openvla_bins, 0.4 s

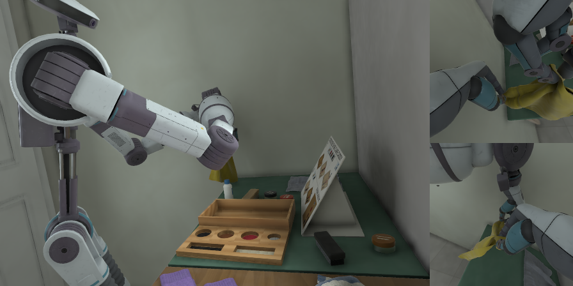R 34 -12 1488, 13 98 15, 33 -18 93, 0, tips 21 48 152, 25 67 154, 9 56 79. L 87 22 1620, 13 98 15, -99 13 0, 0, tips 23 -53 151, 24 -74 154, 8 -56 78. Base. Camera 475, -13 -98 -15

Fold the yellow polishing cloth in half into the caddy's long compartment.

128 128 128 128 128 128 0 128 128 128 128 128 128 128 128 128 128 128 128 128 128 128 0 128 128 128 128 128 128 128 128 128 128 128 128
